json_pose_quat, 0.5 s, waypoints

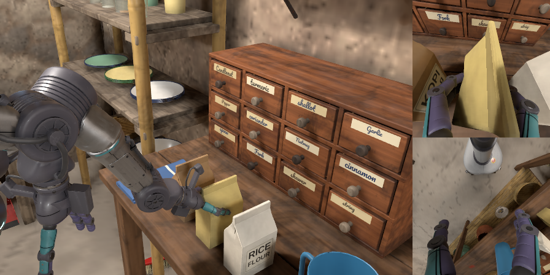R 272 -36 1011, 0 0 -100, 0 100 0, 83, tips 0 -50 96, 8 49 97, -8 49 97. L 415 271 865, 64 55 -53, 67 -74 4, 47, tips 0 32 96, 8 -25 97, -8 -28 97. Camera 498 -345 1349, -15 87 -47, 99 17 0
{"right": {"position": [0.272, -0.036, 1.011], "rotation": [0.001, 0.000, 1.000, 0.000], "gripper": 0.083, "thumb": [0.000, -0.050, 0.096], "index": [0.008, 0.049, 0.097], "middle": [-0.008, 0.049, 0.097]}, "left": {"position": [0.415, 0.271, 0.865], "rotation": [0.159, -0.813, -0.324, -0.457], "gripper": 0.047, "thumb": [0.000, 0.032, 0.096], "index": [0.008, -0.025, 0.097], "middle": [-0.008, -0.028, 0.097]}}

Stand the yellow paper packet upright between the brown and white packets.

{"left": {"position": [0.415, 0.270, 0.863], "rotation": [0.158, -0.812, -0.326, -0.457], "gripper": 0.032, "index": [0.008, -0.026, 0.097], "middle": [-0.008, -0.029, 0.098]}}
